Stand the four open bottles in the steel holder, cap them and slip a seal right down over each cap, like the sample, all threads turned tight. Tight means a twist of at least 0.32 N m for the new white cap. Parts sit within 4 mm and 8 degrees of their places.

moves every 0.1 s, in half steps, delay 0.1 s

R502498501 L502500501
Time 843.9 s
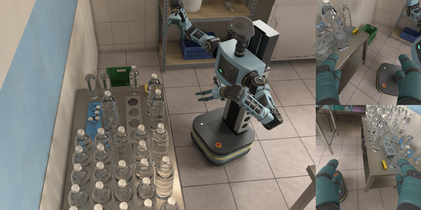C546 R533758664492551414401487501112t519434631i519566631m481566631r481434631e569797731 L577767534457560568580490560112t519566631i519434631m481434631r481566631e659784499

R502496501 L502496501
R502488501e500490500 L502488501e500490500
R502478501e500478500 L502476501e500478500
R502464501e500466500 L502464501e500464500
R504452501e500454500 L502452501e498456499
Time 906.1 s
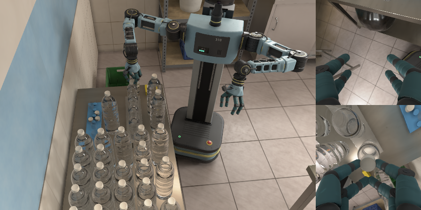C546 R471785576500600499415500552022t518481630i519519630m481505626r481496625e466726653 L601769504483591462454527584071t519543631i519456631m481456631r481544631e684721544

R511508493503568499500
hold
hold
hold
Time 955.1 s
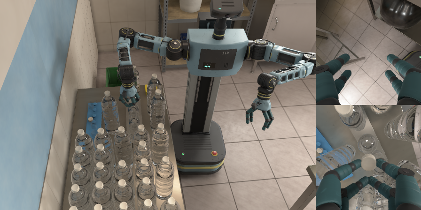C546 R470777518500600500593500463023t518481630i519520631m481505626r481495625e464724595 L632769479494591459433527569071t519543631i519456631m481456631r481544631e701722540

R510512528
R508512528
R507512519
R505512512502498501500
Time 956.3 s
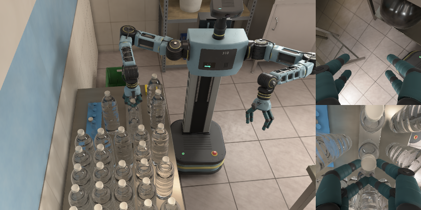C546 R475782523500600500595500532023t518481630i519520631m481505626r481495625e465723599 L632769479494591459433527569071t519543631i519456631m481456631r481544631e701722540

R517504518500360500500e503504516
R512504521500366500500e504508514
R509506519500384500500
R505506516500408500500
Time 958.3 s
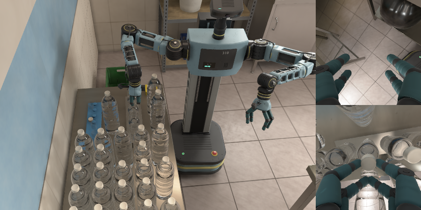C546 R478784528500600500504500600023t518481630i519520631m481505626r481495625e466723604 L632769479494591459433527569071t519543631i519456631m481456631r481544631e701721540

R502506501500502500500t500530485i500455467m500473480r500527480
R500510500500516500500
R499512497500534500500
R498512493500564500500
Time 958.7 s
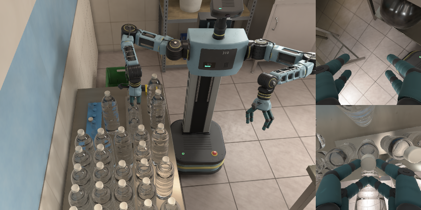C546 R478784528500600500506500600022t518481630i519519630m481505626r481495625e466723603 L632769479494591459433527569071t519543631i519456631m481456631r481544631e701721540

R495510488500592500500
R490510484500618500500
R486510485499634497500e495506484
R481510486499642497500e495504488
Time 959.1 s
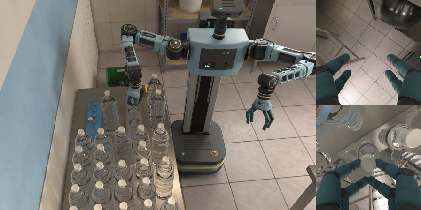C546 R477784526499600500547501588022t518481630i519519630m481505626r481495625e465723601 L632769479494591459433527569071t519543631i519456631m481456631r481544631e701722540

R480510492499646497500e497508491
R477510495499646497500
R477510499498646499500
R476510503498646499500
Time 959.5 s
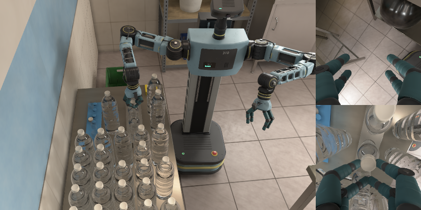C546 R475784524499600500592501538022t518481630i519519630m481505626r481495625e465724599 L632769479494591459433527569071t519543631i519456631m481456631r481544631e701722540

R477510507498648499500
R477510512498648499500
R480510517498648499500e506496514
R483510522500646500500e507496519
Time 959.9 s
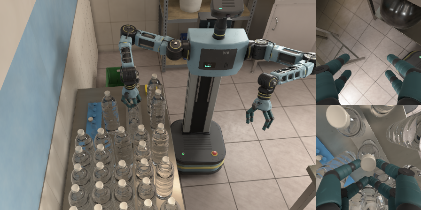C546 R471784524499600500591501459022t518481630i519519630m481505626r481495625e465722600 L632769479494591459433527569071t519543631i519456631m481456631r481544631e701722540

R486510525500646500500e508496521
R492510527500646500500e509492524
R496510526499646502500e510490522
R500510525499646502500e510486520
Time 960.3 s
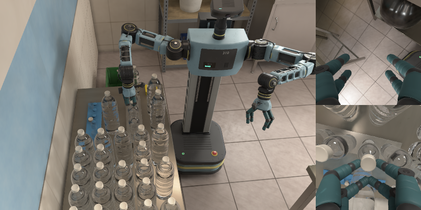C546 R469785527500600500524500403022t518481630i519519630m481505626r481495625e466722603 L632769479494591459433527569071t519543631i519456631m481456631r481544631e701722540

R505510525500646500500e510488520
R511510524500646500500e510490516
R514510523502648501500e508490515
R519510519502648501500e506490508
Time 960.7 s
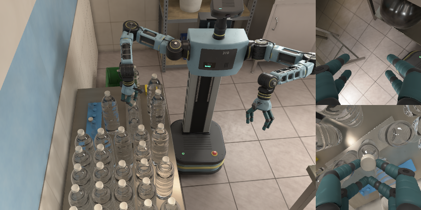C546 R469785530500600499446499416022t518481630i519519630m481505626r481495625e468720607 L632769479494591459433527569071t519543631i519456631m481456631r481544631e701722540

R521510515502648501500e505490506
R522510509500646500500e503494499
R523510505501646498500
R523510501501646498500
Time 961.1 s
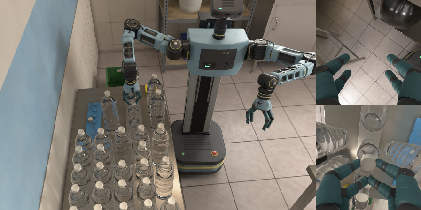C546 R472785532499600499402499482022t518481630i519519630m481505626r481495625e469718609 L632769479494591459433527569071t519543631i519456631m481456631r481544631e701722540

R522510496503644499500
R518510495503628499500
R514510494503604499500e492500485
R509510497501568498500
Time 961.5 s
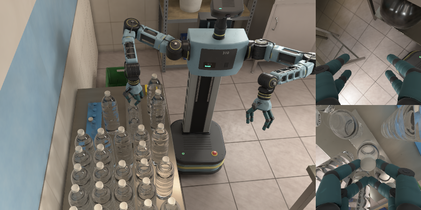C546 R476785532499600499418500557022t518481630i519519630m481505626r481495625e469717607 L632769479494591459433527569071t519543631i519456631m481456631r481544631e701722540

hold
hold
R501510503503506499500
hold
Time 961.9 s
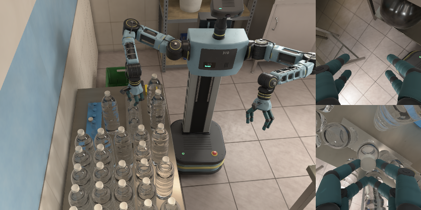C546 R477785531499600499438500578022t518481630i519519630m481505626r481495625e469717606 L632769479494591459433527569071t519543631i519456631m481456631r481544631e701722540

hold
hold
R499502504t500516494i500474488m500485491r500515491
R499494502t499500500i500500499m500501500r500501500
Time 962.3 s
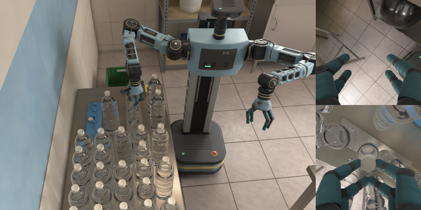C546 R477785531499600499439500579022t518481630i519519630m481505626r481495625e468717606 L632769479494591459433527569071t519543631i519456631m481456631r481544631e701722540

R499494502t500498500i500502500m500502500r500498500
Rt500496500i500504500m500504500r500496500
R501496503t500490500i500509500m500514502r500485502
R503496503500496500500t500489500i500511500m500518504r500482504
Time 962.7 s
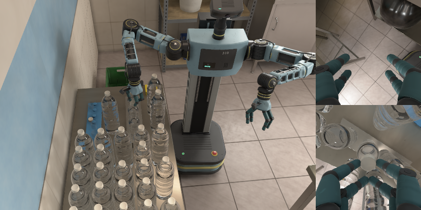C546 R477784531499600500439500579028t518478630i519522630m481508626r481493626e468717606 L631769479494591459433527569071t519543631i519456631m481456631r481544631e701722540

R500496506500476500500i500506500m500517504r500482504
R496496507500448500500t500498501i500502501m500512503r500487503
R488498511500412500500t500501501m500508502
R484498512500386500500e503508509
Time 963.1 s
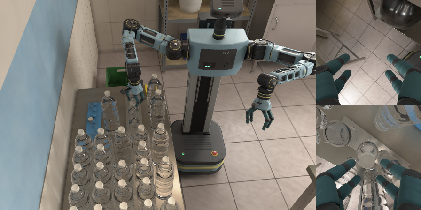C546 R477784531500600500430500572046t518468631i519530630m481525630r481475630e469717607 L632769479494591459433527569071t519543631i519456631m481456631r481544631e701722540

R482500511500368500500r500498501e503510511
R481500507500360500500e500512506
R479500502500358500500e499508504
R478498497500358500500r500499500e497508497
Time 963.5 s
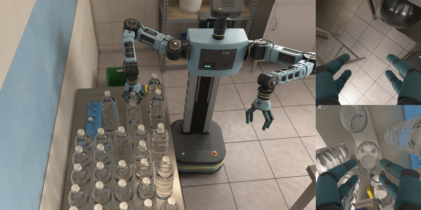C546 R474784533500600500401500513044t518469631i519530631m481529631r481471631e469718608 L632769479494591459433527569071t519543631i519456631m481456631r481544631e701722540

R481498494500358500500e494510492
R482498490500358500500e493510489
R485500487499358502500e492508485
R488500484499356502500e491510482
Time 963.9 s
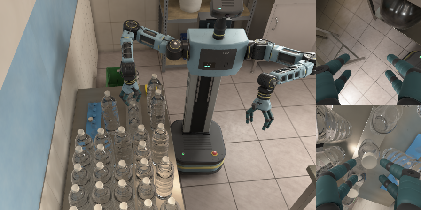C546 R470784532500600500422500438044t518469631i519530631m481529631r481470631e469720608 L632769479494591459433527569071t519543631i519456631m481456631r481544631e701722540

R493500481499356502500e490512480
R498498480500356500500e489512476
R502498480500358500500e489512476
R507498479500358500500e489510474
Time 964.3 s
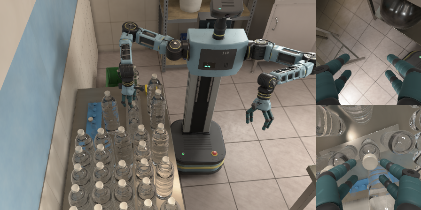C546 R468784528500600500490500401044t518469631i519530631m481529631r481470631e467721605 L632769479494591459433527569071t519543631i519456631m481456631r481544631e701722540

R510498482499358502500e491510481
R514498483499360502500
R514498488499378502500
R513500492500400500500
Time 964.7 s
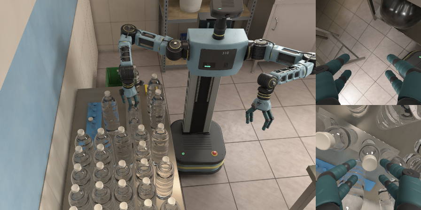C546 R470784525500600500564500423044t518469631i519530631m481529631r481470631e466723602 L632769479494591459433527569071t519543631i519456631m481456631r481544631e701722540

R509500497500436500500
hold
R504498501500488500500
hold
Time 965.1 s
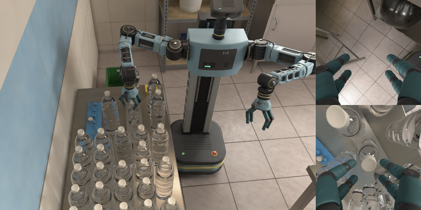C546 R471784524500600500591500458044t518469631i519530631m481529631r481470631e465723600 L632769479494591459433527569071t519543631i519456631m481456631r481544631e701722540

hold
hold
R501500498t500513500i500488500m500488500r500512500
R499500496
R499500496t500513500i500487500m500487500r500512500
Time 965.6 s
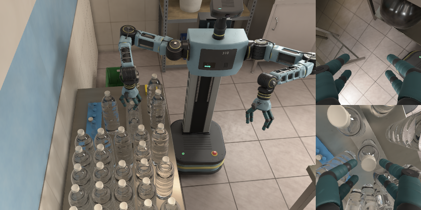C546 R471784523500600500591500460034t518475632i519526632m481525631r481474631e465723600 L632769479494591459433527569071t519543631i519456631m481456631r481544631e701722540

Rt500504498i500494498m500494498r500505498
Rt500515493i500477490m500480491r500520491
Rt500525487i500462478m500467480r500533481
Rt500530483i500457471m500464474r500537475
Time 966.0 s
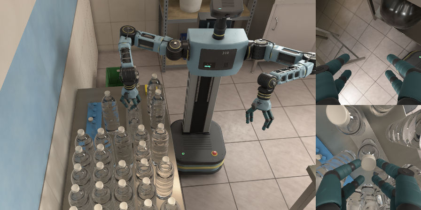C546 R471784523500600500591500460025t518480631i519521631m481514630r481484629e465723599 L632769479494591459433527569071t519543631i519456631m481456631r481544631e701722540

Rt500532483i500455469m500472479r500528480
R501502503m500473480
R501506503500502500500t501530484
R499510504500516500500t501528486i500457472m500476483r500524483
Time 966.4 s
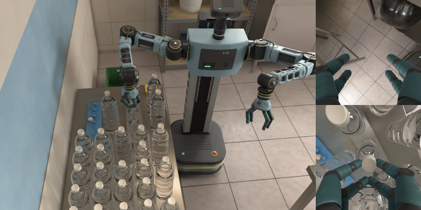C546 R471784523500600500591500459022t518482630i519520631m481504625r481495625e465723599 L632769479494591459433527569071t519543631i519456631m481456631r481544631e701722540

R497514503500534500500t500523490i500463479m500482489r500518489
R492514506500566500500t500526488i500460476m500478486r500522486
R488514511500594500500t499529485i500456471m500474481r500525482e503502505
R484516516500620500500t500530484i500455469m500473479r500527480
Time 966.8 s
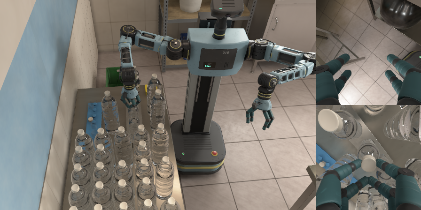C546 R471784524500600500580500441022t519482630i519520631m481505626r481495625e465723599 L632769479494591459433527569071t519543631i519456631m481456631r481544631e701722540

R483516520499636502500
R486520525499646502500t500531484m500473480
R487522529499650502500e511490524
R490526531499650502500e512492529
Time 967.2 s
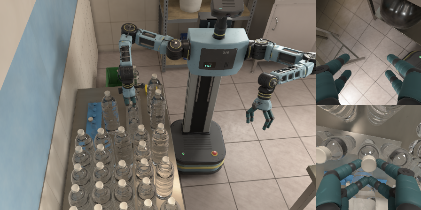C546 R469785527500600500519500402021t518482630i519520631m481504626r481495625e466722602 L632769479494591459433527569071t519543631i519456631m481456631r481544631e701722540

R493528529502650501500e511492526
R497530529502650501500e510490520
R501530523502650501500e509488518
R504528520504650501500e507488513
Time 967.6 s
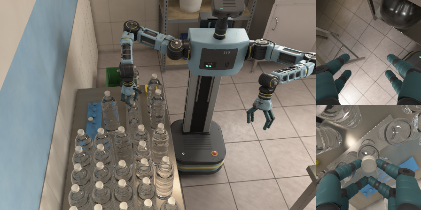C546 R469785531501600499441499419021t518482629i519520630m481504626r481495625e468721606 L633769479494591459432527569071t519543631i519456631m481456631r481544631e701722540

R507528517504652501500e504492508
R510528514504652499500e502494501
R512528508504652499500e499494496
R513528504504650499500e496496486
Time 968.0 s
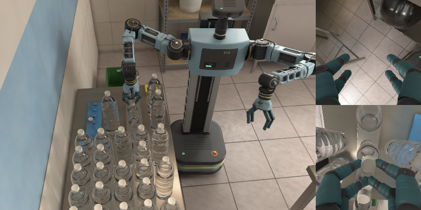C546 R472785532500600497401500489021t518482630i519519630m481504626r481495625e469719609 L633769479494591459432527569071t519543631i519456631m481456631r481544631e701721540

R513528500507648498500e492494485
R511526499507632498500e491498482
R505526497505610497500t501531484i500456471
R501526498505572497500
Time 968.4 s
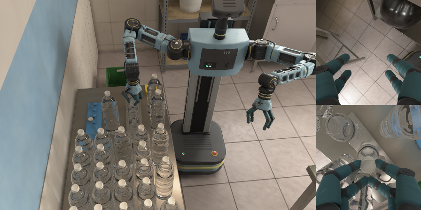C546 R475786532499600497417501556021t517481630i519519630m481504626r481495625e469718608 L633769479494591459432527569071t519543631i519456631m481456631r481544631e701722540

R497526501505540497500
hold
hold
hold
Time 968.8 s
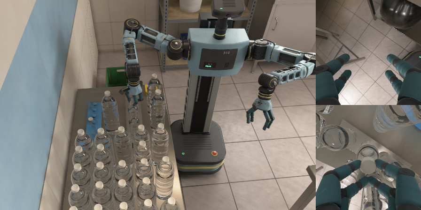C546 R475786531498600498437500578021t517481630i519518629m481504626r481495625e469718607 L633769479494591459432527569071t519543631i519456631m481456631r481544631e701722540

hold
R503506499506502495500t501517493i500476489m500485491r500515491
R510490495506500495500t500499500i500501500m500499500r500499500
R509488492t500498500i500502500m500502500r500498500
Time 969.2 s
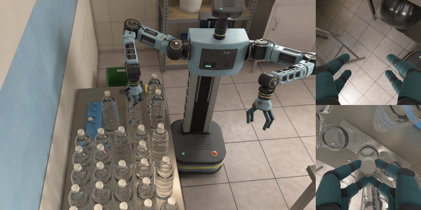C546 R476786531498600499437500578022t517481630i519519630m481505626r481494626e468718607 L632769479494591459433527569071t519543631i519456631m481456631r481544631e701722540

Rt500496500i500504500m500504500r500496500
R506492502t500490500i500509500m500516502r500486502
R505490504t501489501i500511501m500519504r500483504
R503482503t501494501i500510501m500518504r500483504
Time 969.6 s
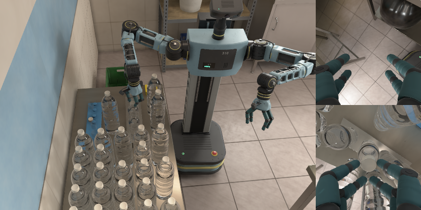C546 R476784530500600500437500578035t517474630i519525630m481513627r481487627e468719605 L631769479494591459433527569071t519543631i519456631m481456631r481544631e701722540

R499470502499498502500i500503501m500512503r500488503
R489444503499488504500m500507502r500493502
R473416506498472506500i500498500m500505501r500496501
R448390513497448510500e507508519
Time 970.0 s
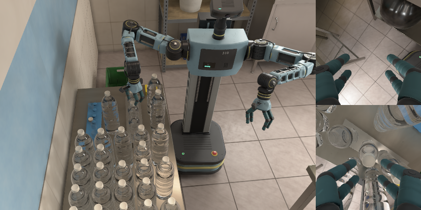C546 R476779530499600500435499576045t518470631i519531631m481527631r481472631e468718606 L632769479494591459433527569071t519543631i519456631m481456631r481544631e701722540

R421380517496428511500r500498500e507508519
R392390518498420512500e503510511
R366408519501422511500
R347436515503430509500
